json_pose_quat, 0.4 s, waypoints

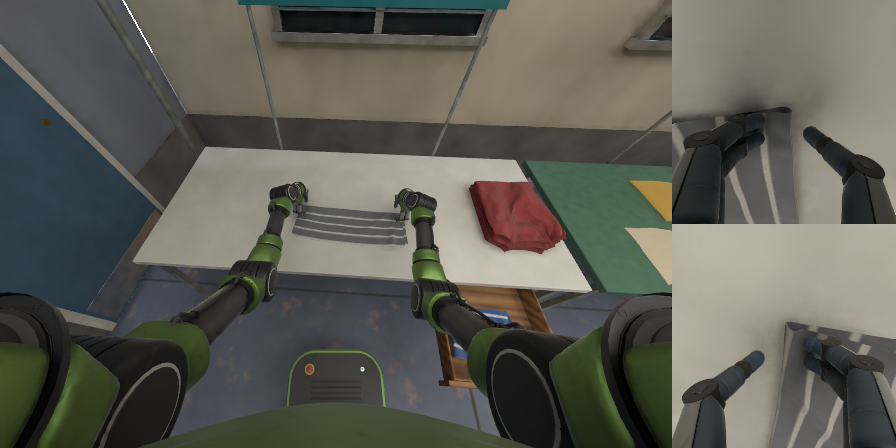R 735 -280 808, 25 5 -97, -96 -14 -25, 42, tips 0 -30 145, 12 29 147, -12 29 147. L 771 149 808, 23 -9 -97, 92 -30 25, 42, tips 0 30 146, 12 -29 146, -12 -28 146. Base. Head 0 55. Camera 108 -1 1612, 57 0 -82, 0 -100 0
{"right": {"position": [0.735, -0.280, 0.808], "rotation": [0.100, -0.752, 0.646, -0.079], "gripper": 0.042, "thumb": [0.000, -0.030, 0.145], "index": [0.012, 0.029, 0.147], "middle": [-0.012, 0.029, 0.147]}, "left": {"position": [0.771, 0.149, 0.808], "rotation": [0.105, 0.803, 0.582, 0.069], "gripper": 0.042, "thumb": [0.000, 0.030, 0.146], "index": [0.012, -0.029, 0.146], "middle": [-0.012, -0.028, 0.146]}, "base": [0.000, 0.000, 0.000], "head": [0.000, 0.960]}

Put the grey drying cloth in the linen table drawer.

{"right": {"position": [0.712, -0.257, 0.868], "rotation": [0.112, -0.804, 0.573, -0.110], "gripper": 0.070, "thumb": [0.000, -0.044, 0.145], "index": [0.012, 0.043, 0.147], "middle": [-0.012, 0.043, 0.147]}, "left": {"position": [0.757, 0.151, 0.864], "rotation": [0.097, 0.814, 0.569, 0.063], "gripper": 0.060, "thumb": [0.000, 0.039, 0.145], "index": [0.012, -0.038, 0.146], "middle": [-0.012, -0.038, 0.146]}, "head": [-0.001, 0.957]}
